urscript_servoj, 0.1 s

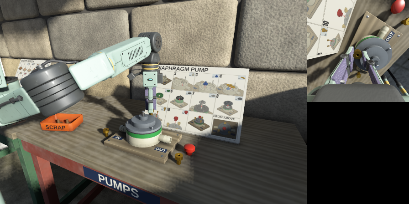R joints 97 108 -76 92 -71 103 -120, 567 -376 125, 0 0 -100, -87 -49 0, 22. Torso joints 561. Base. Camera 7 -710 372, 82 47 -33, 49 -87 -1
servoj([1.6871, 1.8830, -1.3185, 1.6060, -1.2405, 1.8030, -2.0858])
rq_move(207)
set_torso([0.561])
set_base([0.000, 0.000, 0.0000])

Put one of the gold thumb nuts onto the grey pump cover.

servoj([1.7044, 1.9399, -1.3697, 1.6097, -1.1893, 1.7390, -1.5570])
rq_move(219)
set_torso([0.560])
set_base([0.000, 0.000, -0.0001])
